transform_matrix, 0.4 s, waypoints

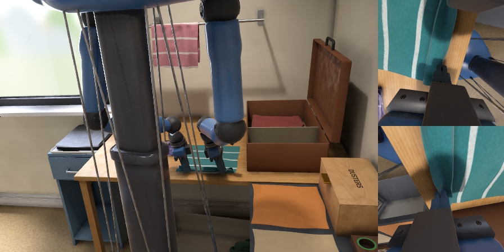R 299 -134 783, 9 -25 -96, 98 20 3, 4. L 267 22 781, 8 -18 -98, -98 -21 -4, 2. Base. Camera -895 -507 1516, 85 37 -38, 37 -93 -8
right matrix: -0.188 0.978 0.085 0.299 0.947 0.204 -0.249 -0.134 -0.261 0.034 -0.965 0.783; gripper: 0.004
left matrix: 0.199 -0.977 0.075 0.267 -0.961 -0.210 -0.181 0.022 0.193 -0.036 -0.981 0.781; gripper: 0.002
base: 0.000 0.000 0.000

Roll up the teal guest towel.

right matrix: -0.205 0.977 0.059 0.281 0.945 0.213 -0.250 -0.138 -0.257 0.004 -0.967 0.792; gripper: 0.005
left matrix: 0.204 -0.978 0.049 0.251 -0.961 -0.210 -0.181 0.019 0.187 -0.010 -0.982 0.794; gripper: 0.005
